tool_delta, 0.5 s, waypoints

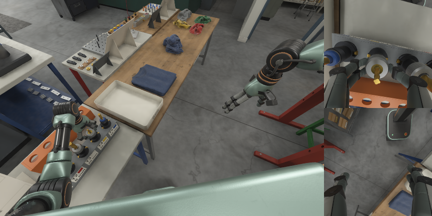R 338 455 326, 0 100 0, -99 0 -16, 126, tips 0 -75 146, 12 74 147, -12 74 147. L -408 711 322, -1 100 1, -31 0 -95, 40, tips 0 28 145, 12 -30 146, -12 -28 146. Base. Camera 875, 0 82 57, 100 0 0

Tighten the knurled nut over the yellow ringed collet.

R500499500500500500500i500500500m500500500 L502499500500501628485t500474491i500522494m500521494 B500500500
